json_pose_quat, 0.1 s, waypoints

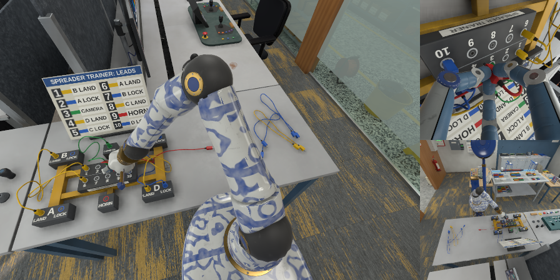R 432 420 913, 27 57 -78, 45 64 63, 6, tips 0 -7 145, 12 6 145, -11 5 146. Base. Camera 11 135 1585, 56 -13 -81, -23 -97 0
{"arm": {"position": [0.432, 0.420, 0.913], "rotation": [0.049, 0.268, 0.903, 0.331], "gripper": 0.006, "thumb": [0.000, -0.007, 0.145], "index": [0.012, 0.006, 0.145], "middle": [-0.011, 0.005, 0.146]}, "base": [0.000, 0.000, 0.000]}

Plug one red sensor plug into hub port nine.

{"arm": {"position": [0.432, 0.420, 0.904], "rotation": [0.047, 0.270, 0.903, 0.332], "gripper": 0.000, "thumb": [0.000, -0.005, 0.144], "index": [-0.006, 0.001, 0.135], "middle": [0.009, 0.002, 0.135]}}
